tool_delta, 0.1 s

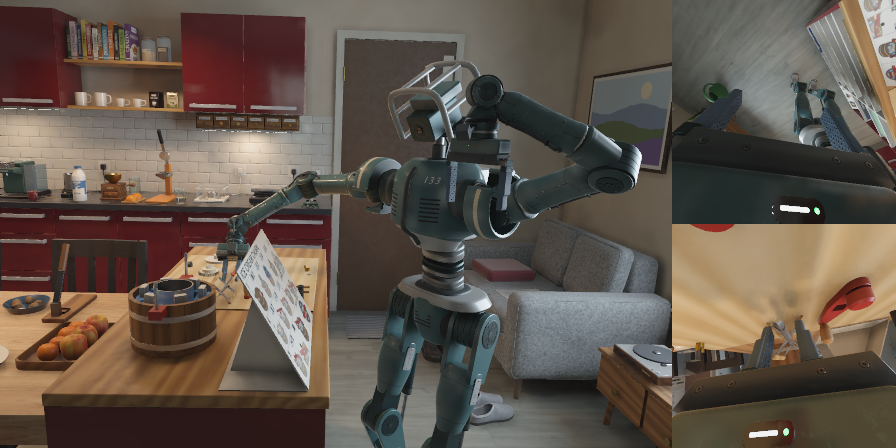R -344 518 1598, 1 71 -70, 100 0 1, 30. L 282 139 973, 0 100 0, -63 0 78, 110. Base. Camera 564, 1 20 98, 100 -3 0

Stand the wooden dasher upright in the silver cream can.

R503500503500500500500 L500500500 B500500500
